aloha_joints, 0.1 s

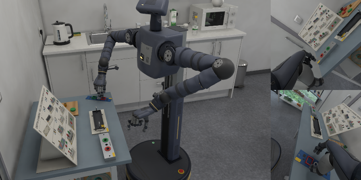R joints 0 78 -38 134 47 -37 11, 334 -232 52, 0 0 -100, 69 73 0, 43, tips 15 18 124, 24 76 125, 6 76 125, -10 40 66, -21 39 60. L joints 13 100 -58 141 -15 -36 86, 378 329 123, 31 10 -94, -90 36 -26, 43, tips 15 -7 124, 15 -86 125, 6 -43 75, -10 -40 66, -21 -39 60. Torso joints 745. Base. Camera 873 1213 897, -43 -77 -48, -87 50 -2
[0.224, 1.750, -1.010, 2.459, -0.265, -0.632, 1.506, 0.44, 0.015, -0.007, 0.124, 0.015, -0.086, 0.125, 0.006, -0.043, 0.075, -0.010, -0.040, 0.066, -0.021, -0.039, 0.060, 0.007, 1.366, -0.663, 2.342, 0.818, -0.640, 0.196, 0.45, 0.015, 0.018, 0.124, 0.024, 0.076, 0.125, 0.006, 0.076, 0.125, -0.010, 0.040, 0.066, -0.021, 0.039, 0.060, 0.745, 0.000, 0.000, 0.000]

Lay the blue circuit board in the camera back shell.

[0.224, 1.752, -1.011, 2.460, -0.267, -0.634, 1.507, 0.44, 0.015, -0.007, 0.124, 0.015, -0.086, 0.125, 0.006, -0.043, 0.075, -0.010, -0.040, 0.066, -0.021, -0.039, 0.060, -0.007, 1.367, -0.669, 2.333, 0.804, -0.622, 0.197, 0.45, 0.015, 0.018, 0.124, 0.023, 0.076, 0.125, 0.006, 0.076, 0.125, -0.010, 0.040, 0.066, -0.021, 0.039, 0.060, 0.745, 0.000, 0.000, 0.000]
